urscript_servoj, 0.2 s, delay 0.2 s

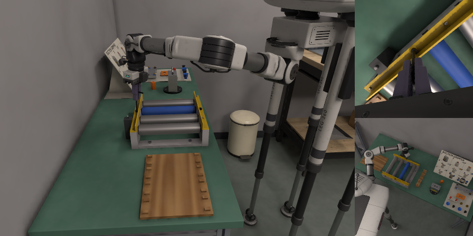R joints -27 108 94 90 75 83 -22, 775 -185 150, 7 -2 -100, -65 -76 -3, 5. Torso joints 597. Base. Camera 846 779 553, -22 -86 -47, -97 25 -1
servoj([-0.4688, 1.8895, 1.6426, 1.5783, 1.3066, 1.4441, -0.3775])
rq_move(242)
set_torso([0.597])
set_base([0.000, 0.000, 0.0000])

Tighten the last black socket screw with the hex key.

servoj([-0.4309, 1.8807, 1.6548, 1.5104, 1.2773, 1.4932, -0.3430])
rq_move(254)
